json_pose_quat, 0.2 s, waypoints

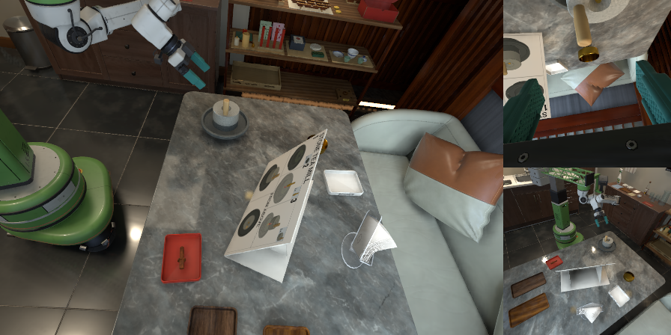R 720 -201 269, 67 -28 -69, 41 91 3, 94. Base. Camera 506 -1004 805, 33 54 -78, 92 -37 13
{"arm": {"position": [0.720, -0.201, 0.269], "rotation": [0.387, 0.198, 0.898, -0.069], "gripper": 0.094}, "base": [0.000, 0.000, 0.000]}

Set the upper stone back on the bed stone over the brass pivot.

{"done": true}
